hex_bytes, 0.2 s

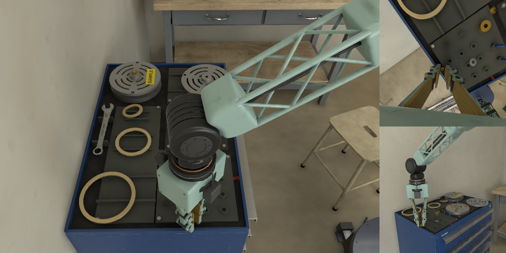R 6 735 356, 0 100 0, 64 0 77, 17. Camera 763, 0 74 67, 100 0 0

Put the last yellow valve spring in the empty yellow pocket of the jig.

800800800800800800FFF
